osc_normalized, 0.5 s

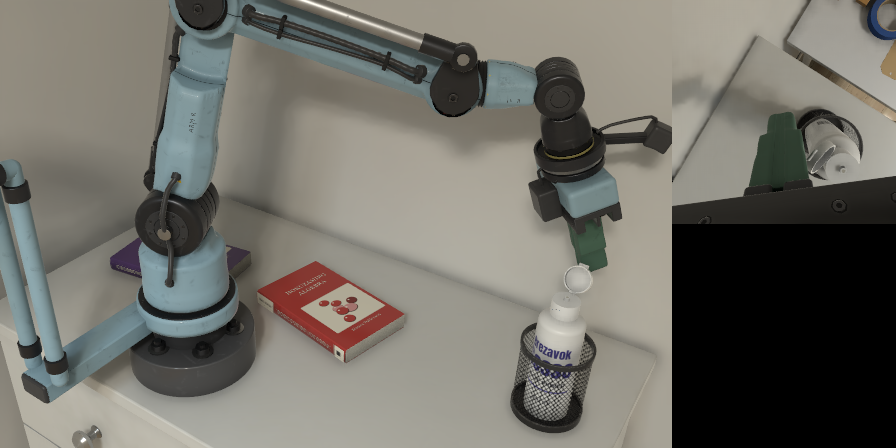R 408 228 180, 25 23 -94, 67 -74 0, 0. Camera 568 -514 630, -49 71 -50, 82 57 1

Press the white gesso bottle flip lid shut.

[-0.008, -0.150, 0.078, 0.000, 0.000, 0.000, 1.00]
